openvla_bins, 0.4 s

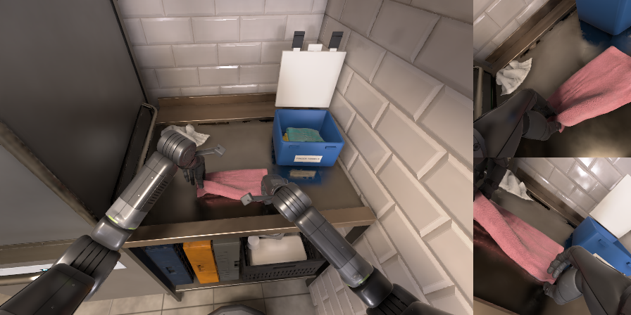R 99 134 702, -6 59 81, -3 -81 59, 16, tips 15 31 124, 20 63 125, 4 61 125, -13 58 122, -27 60 109. L -120 84 692, 6 84 53, 2 53 -85, 0, tips 18 -36 125, 23 -53 126, 8 -50 127, -13 -48 122, -28 -50 109. Base. Head -6 46. Camera 1476, 0 -70 -72

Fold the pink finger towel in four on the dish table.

128 128 128 128 128 128 43 128 128 128 128 128 128 128 128 128 128 128 128 128 128 128 128 128 128 128 128 128 84 125 161 138 129 103 132 127 108 130 128 115 128 128 115 128 128 128 128 128 128
